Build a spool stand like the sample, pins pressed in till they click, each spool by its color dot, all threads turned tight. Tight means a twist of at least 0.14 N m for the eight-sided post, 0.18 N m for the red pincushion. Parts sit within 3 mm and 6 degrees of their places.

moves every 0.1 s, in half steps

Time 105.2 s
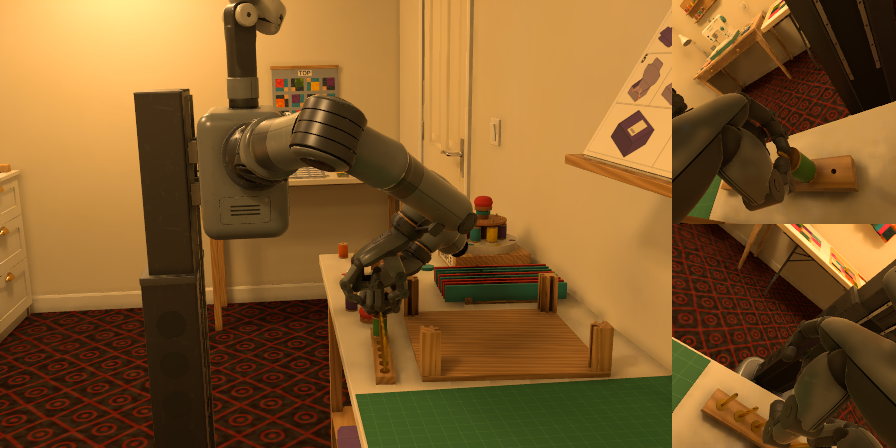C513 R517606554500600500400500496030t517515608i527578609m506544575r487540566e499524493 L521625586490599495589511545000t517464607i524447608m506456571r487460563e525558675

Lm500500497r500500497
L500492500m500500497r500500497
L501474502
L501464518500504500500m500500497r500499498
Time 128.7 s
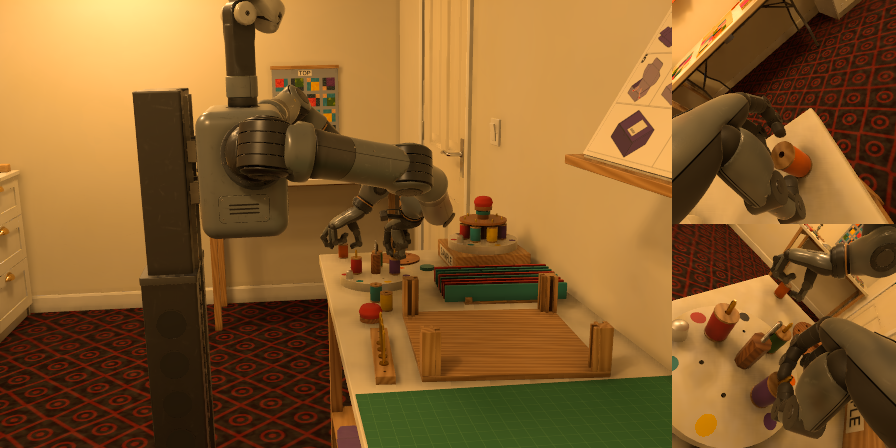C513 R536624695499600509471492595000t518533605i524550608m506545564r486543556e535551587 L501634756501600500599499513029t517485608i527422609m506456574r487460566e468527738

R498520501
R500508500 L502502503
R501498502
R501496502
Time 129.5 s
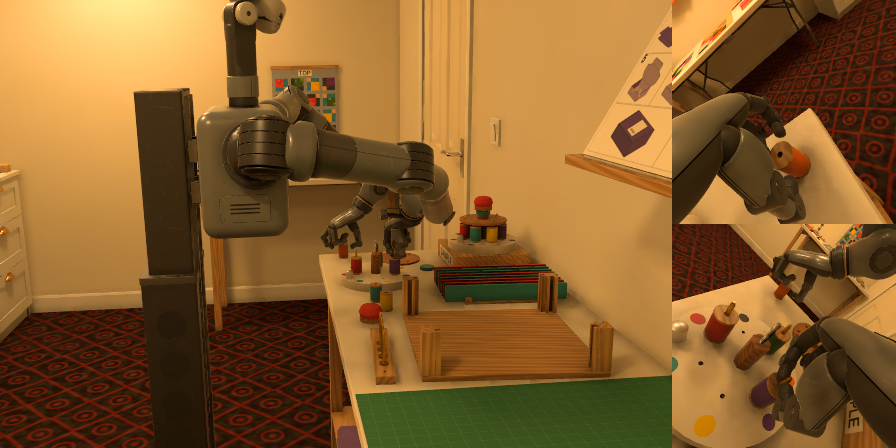C513 R536624695499600508470492595000t517534607i524550609m506545564r486543556e536550587 L501634756500600500599500513029t517485608i527423609m506456574r487460566e468527739

Rt501502499i500498499 Lt500495500i500505500
R500498500t500499500i500501500
R501492497t500498500 Lt500496500i500505500
R501472490t500498500i500502500 Li500505500
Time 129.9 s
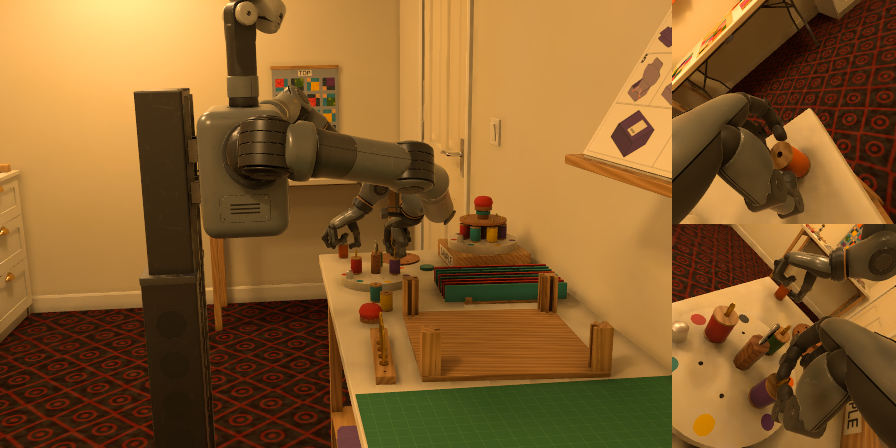C513 R536622695499600508470492595000t516532607i524551609m506545564r486543556e536550587 L501634757500600500599500513021t517480608i526429609m506456574r487460566e468527739

R502456483t500497500i500502500 Lt500498499i500505500
R503466485t500495500i501507500m500500502r500499502 Lt500498499i500505500
R501486486500496500500t500490500i501515499m500499505r500498505 L502494499t500497500i500505500
R506496455498480501500t501487502i502518500m500500506r500497506 L502470499t500497500i500505500
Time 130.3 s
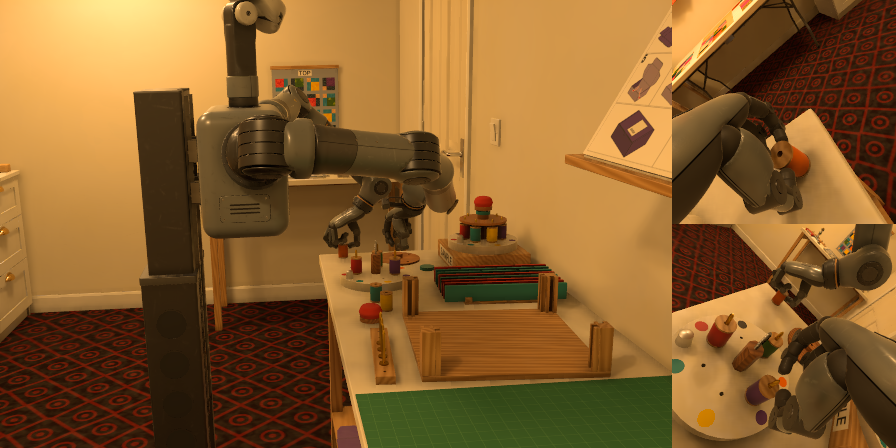C513 R536616691499600508467492594013t517524607i525563609m506544567r487542559e538545583 L502633756500600500599500513016t517477608i526434609m506456574r487460566e468527738

R513494414498466501500t501484505i502518500m500500506r500498507 L502440499t500501500i500501500
R517492386498460501500t500490503m500500506r500499505 L499406494t500498499i500502498m500500499r500500499
R518490374498458501500t500497500r500500504 L501388481t501495498i500504497m500500497r500500497
R518490374498458501500t500502497 L504408447501494502500t501494498i500505497
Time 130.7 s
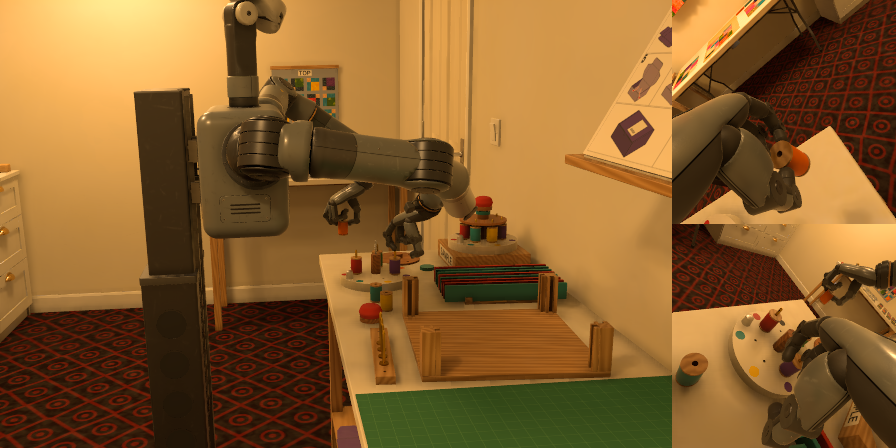C513 R540614667497600507441493581031t517513610i527577609m506544574r487540566e541546566 L502614754501600501599499513014t517476607i526435608m506456573r487460564e458521738

R518492374497458499500m500500501 L509438412499488503500t501494499i500506498m500500497r500500497
R517494377496458500500 L513470386498484501500i499507498m500500497r500500497
R519494376496458500500 L513488375498484501500m500500497r500500497
R519494376497460499500 L513498370498484501500m500500497r500500497
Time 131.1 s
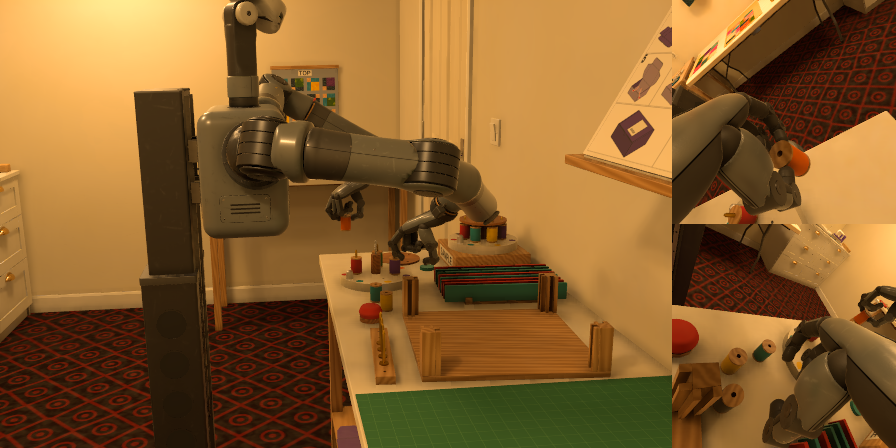C513 R544613641497600505420495560029t517515608i527577609m506544574r487540566e541545550 L504608730500600501597500524013t517475608i526435609m506456569r487460561e455518738

R518492374497460499500 L511500371498484501500
R518492374496458500500 L511498371498484501500m500500497r500499497
R518492374496458500500 L513498370498484501500
R517492377497458499500 L512500373497482499500m500500497e550506494
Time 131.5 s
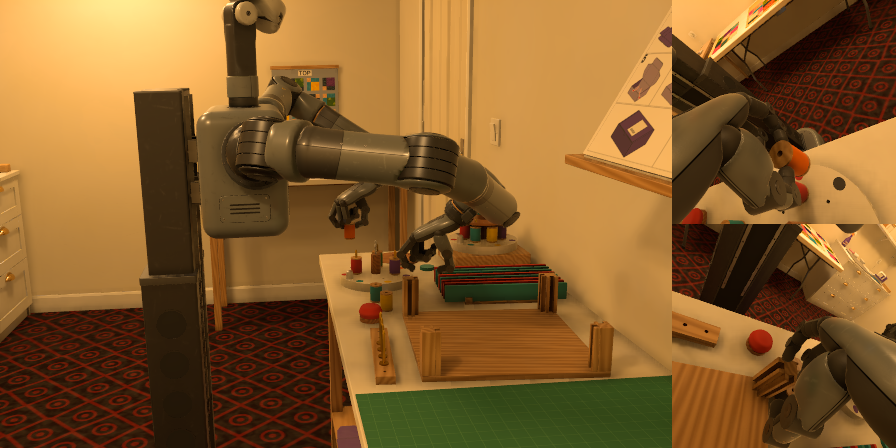C513 R548611615497600503406496534029t517515608i527577609m506544574r487540566e539541536 L507607702500600501594500535013t517475608i526435609m506456566r487459558e462520738

R517492377497458499500 L511500371497482499500r500499499e555502491
R518492374497458499500e479468452 L512498368498484501500
R517490373497458499500e475468449 L513498370498484501500
R518490374497460499500e473472453 L513498370497484499500
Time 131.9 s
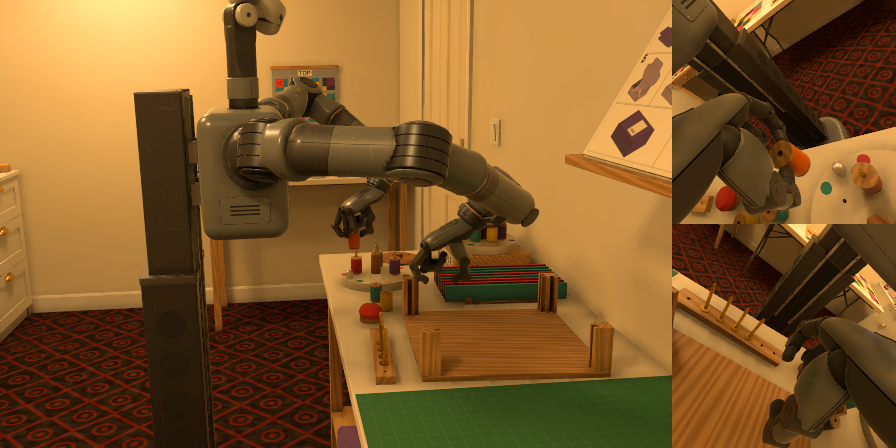C513 R552609588498600501400498504029t517515608i527577609m506544574r487540566e534536524 L510607675500600501589500546013t517475608i526435609m506456564r487458557e476521735

R518492374497460499500 L511498371497484499500
R518490374499458498500 L511498371497484499500
R518492374499458498500 L513498370499484498500e591510457
R517492377497460499500 L513500370499482498500e591510445
